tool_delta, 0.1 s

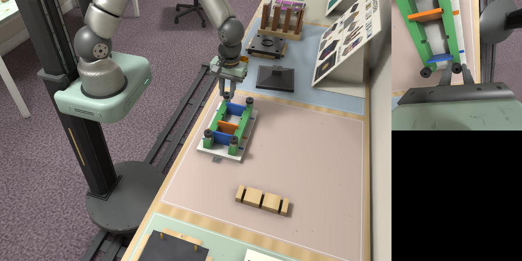R 93 675 855, 0 100 0, -90 0 43, 24. Camera 754, -1 71 71, 100 2 0

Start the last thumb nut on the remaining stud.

R500499500500500549476
